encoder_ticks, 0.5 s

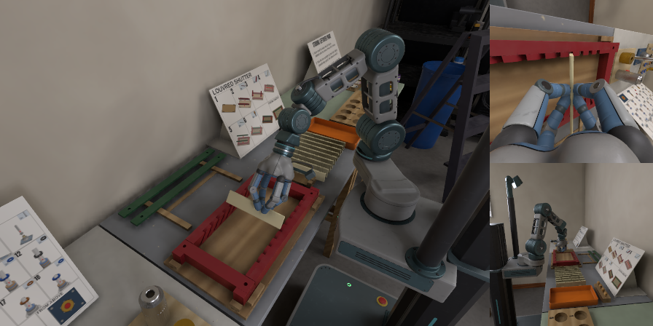R joints 55 -96 10 126 -26 17 11, 360 236 102, 1 58 -82, 72 57 41, 7, tips 0 -12 156, 13 0 157, 0 13 156, -12 0 156. Torso joints 585. Base. Camera 84 774 696, 43 -68 -59, -84 -54 1
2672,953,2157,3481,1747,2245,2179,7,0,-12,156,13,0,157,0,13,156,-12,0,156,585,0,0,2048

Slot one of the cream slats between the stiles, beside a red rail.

2592,954,2270,3442,1741,2058,2213,0,0,10,142,-22,0,131,1,-20,132,19,0,132,585,0,0,2048
